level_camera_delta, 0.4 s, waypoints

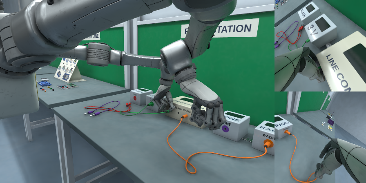R 202 243 516, 4 100 3, 62 0 -78, 9, tips 17 33 122, 18 69 124, 6 47 80, -11 43 71. L 162 339 897, 36 88 -31, 62 -47 -62, 0, tips 18 -43 121, 19 -65 122, 7 -48 68, -11 -47 60. Base. Camera 376, 0 25 97, 100 0 0

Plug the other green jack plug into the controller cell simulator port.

R502501501500500500500t500501499i499499499m500500500r500500499 L498502502500500500500t505467480i508534475m500500500r500500499 B500500500
